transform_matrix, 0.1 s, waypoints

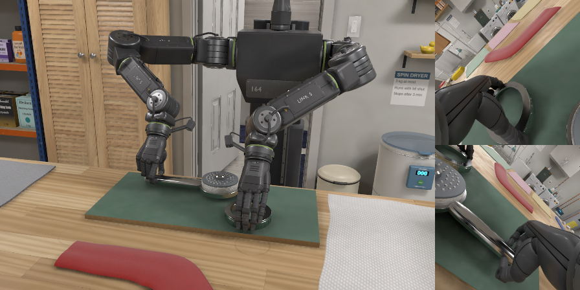R 537 -278 19, 0 0 -100, 100 -5 0, 13, tips 13 20 90, 15 54 90, 6 36 59, -8 34 53, -17 33 48. L 658 -38 21, 0 0 -100, -100 9 0, 81, tips 13 11 102, 18 -95 100, 3 -96 101, -11 -92 101, -24 -90 84. Camera 1423 20 446, -93 -15 -33, -17 99 2
right matrix: 0.049 0.999 0.000 0.537 0.999 -0.049 0.001 -0.278 0.001 0.000 -1.000 0.019; gripper: 0.013; thumb: 0.013 0.020 0.090; index: 0.015 0.054 0.090; middle: 0.006 0.036 0.059; ring: -0.008 0.034 0.053; little: -0.017 0.033 0.048
left matrix: -0.092 -0.996 0.001 0.658 -0.996 0.092 -0.003 -0.038 0.003 -0.001 -1.000 0.021; gripper: 0.081; thumb: 0.013 0.011 0.102; index: 0.018 -0.095 0.100; middle: 0.003 -0.096 0.101; ring: -0.011 -0.092 0.101; little: -0.024 -0.090 0.084

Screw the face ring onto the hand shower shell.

right matrix: 0.041 0.999 0.000 0.538 0.999 -0.041 -0.006 -0.277 -0.006 0.000 -1.000 0.020; gripper: 0.000; thumb: 0.015 0.038 0.083; index: 0.018 0.037 0.081; middle: 0.006 0.036 0.056; ring: -0.008 0.034 0.050; little: -0.017 0.033 0.045
left matrix: -0.090 -0.996 0.002 0.656 -0.996 0.090 -0.004 -0.040 0.004 -0.002 -1.000 0.062; gripper: 0.079; thumb: 0.013 -0.017 0.105; index: 0.017 -0.079 0.105; middle: 0.003 -0.087 0.103; ring: -0.010 -0.085 0.103; little: -0.024 -0.089 0.085
